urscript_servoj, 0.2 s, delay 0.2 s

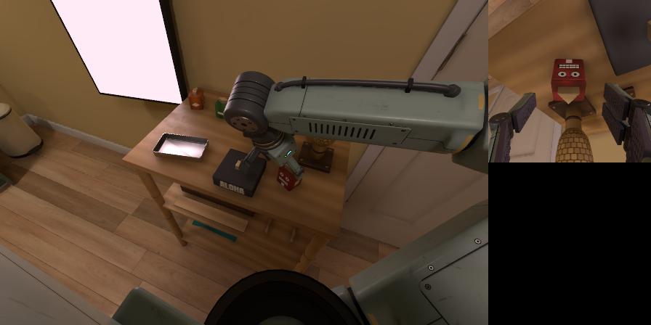R joints 50 117 -73 140 96 -93 119, 582 84 105, 42 -22 -88, 46 89 0, 82. Torso joints 558. Base. Camera 227 32 504, 60 27 -75, 42 -91 0
servoj([0.8757, 2.0449, -1.2759, 2.4362, 1.6673, -1.6289, 2.0834])
rq_move(80)
set_torso([0.558])
set_base([0.000, 0.000, 0.0000])

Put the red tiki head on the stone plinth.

servoj([0.8601, 1.9211, -1.4177, 2.4424, 1.4883, -1.6342, 2.0849])
set_torso([0.559])
